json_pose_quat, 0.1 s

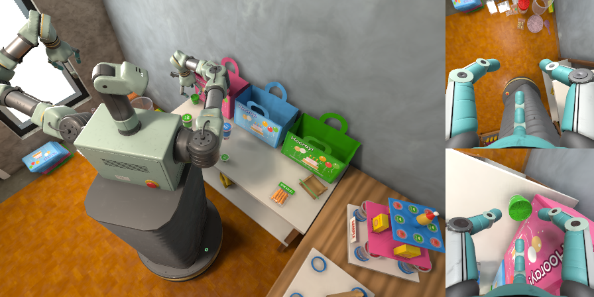R 616 16 102, 19 -11 -98, 76 -62 22, 65, tips 0 -41 146, 35 20 147, -35 20 146. L 371 471 373, 25 19 -95, 94 -27 19, 71, tips 0 44 146, 38 -22 147, -38 -22 146. Base. Camera -367 -363 1033, 56 12 -82, 20 -98 0
{"right": {"position": [0.616, 0.016, 0.102], "rotation": [0.090, 0.897, 0.427, 0.065], "gripper": 0.065, "thumb": [0.000, -0.041, 0.146], "index": [0.035, 0.020, 0.147], "middle": [-0.035, 0.020, 0.146]}, "left": {"position": [0.371, 0.471, 0.373], "rotation": [0.002, 0.780, 0.606, 0.156], "gripper": 0.071, "thumb": [0.000, 0.044, 0.146], "index": [0.038, -0.022, 0.147], "middle": [-0.038, -0.022, 0.146]}, "base": [0.000, 0.000, 0.000]}

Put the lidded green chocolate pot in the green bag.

{"right": {"position": [0.621, 0.016, 0.080], "gripper": 0.066, "thumb": [0.000, -0.040, 0.147], "index": [0.036, 0.020, 0.147], "middle": [-0.034, 0.020, 0.146]}, "left": {"thumb": [0.000, 0.044, 0.147], "middle": [-0.038, -0.021, 0.146]}}
